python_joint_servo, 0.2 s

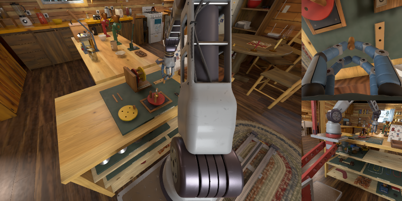R joints 34 36 92 0 52 -21, 782 -340 955, 0 0 -100, 98 -22 0, 11, tips 18 -15 146, 18 13 146, -18 7 143, -18 -7 143. Torso joints 410. Base. Head -34 44. Camera 279 144 1385, 59 -40 -70, -56 -83 0
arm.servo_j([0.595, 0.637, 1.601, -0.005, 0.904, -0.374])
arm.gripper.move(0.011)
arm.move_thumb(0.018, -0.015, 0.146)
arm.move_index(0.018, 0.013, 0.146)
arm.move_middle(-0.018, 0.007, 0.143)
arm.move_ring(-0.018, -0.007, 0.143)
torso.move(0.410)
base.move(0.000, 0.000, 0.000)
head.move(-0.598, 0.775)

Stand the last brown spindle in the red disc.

arm.servo_j([0.578, 0.522, 1.810, -0.004, 0.826, -0.297])
arm.gripper.move(0.000)
arm.move_thumb(0.018, -0.009, 0.144)
arm.move_index(0.018, 0.005, 0.143)
arm.move_middle(-0.018, 0.006, 0.143)
arm.move_ring(-0.018, -0.006, 0.143)
head.move(-0.596, 0.775)
